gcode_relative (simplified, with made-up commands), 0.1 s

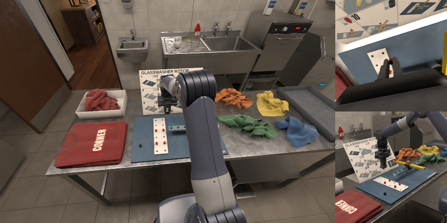R 621 90 98, 1 1 -100, 0 -100 -1, 13. Base. Head -6 45. Camera 23 146 706, 70 -7 -71, -10 -100 0

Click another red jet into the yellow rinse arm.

G91 G1 X-2.7 Y-23.3 Z6.3 A0.0 B0.0 C0.0 S0.0
